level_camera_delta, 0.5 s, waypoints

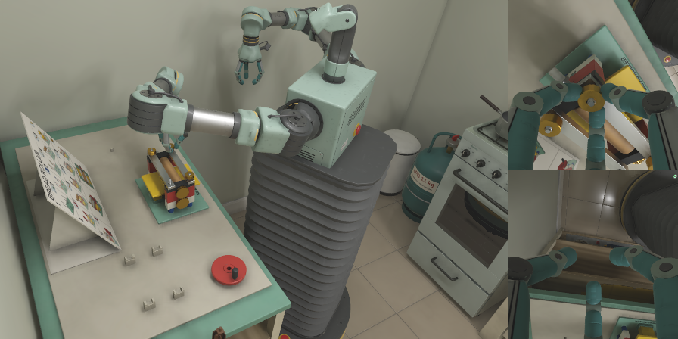R 50 805 1545, 1 100 1, 18 1 -98, 40, tips 0 -28 147, 24 14 147, -24 14 146. L -196 876 1167, 0 100 0, 93 0 37, 20, tips 0 17 146, 16 -12 146, -16 -5 146. Base. Camera 1847, 6 63 77, 100 -9 0

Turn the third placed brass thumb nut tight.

R500500500t500500500i500500500m500501500 L499500500500501500509t500505501i505498500m495498500 B500500500
